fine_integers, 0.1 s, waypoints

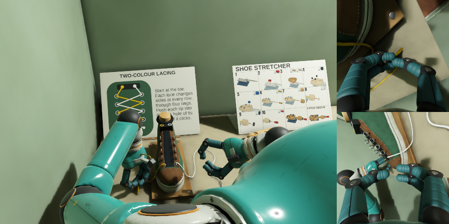R 425 -82 112, 69 52 -50, -45 -24 -86, 13, tips 0 -15 130, 12 14 130, -12 14 130. L 542 96 16, -1 1 -100, -38 93 1, 0, tips 0 7 129, 12 -3 130, -12 -2 130. Base. Camera -125 320 613, 79 -42 -44, -49 -87 -5
42485,-8172,11231,-18743,10285,-5103,1256,0,-1540,12962,1152,1426,13030,-1151,1425,13031,54218,9552,1637,5993,-30777,-172,0,0,680,12877,1152,-333,13008,-1152,-152,12985,0,0,0

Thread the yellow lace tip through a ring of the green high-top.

42486,-8221,11244,-18675,10324,-5182,1308,0,-1519,12955,1151,1440,13005,-1152,1440,13005,54173,9555,1675,5992,-30775,-173,0,0,257,12605,1152,-9,12808,-1152,121,12808,-30,-13,4
